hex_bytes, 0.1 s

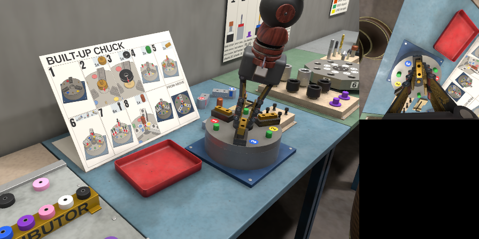R 165 361 684, -13 98 16, -95 -16 25, 16. Camera 507, 0 47 88, 100 -1 0

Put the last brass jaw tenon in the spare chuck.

80F808818800800800EEE
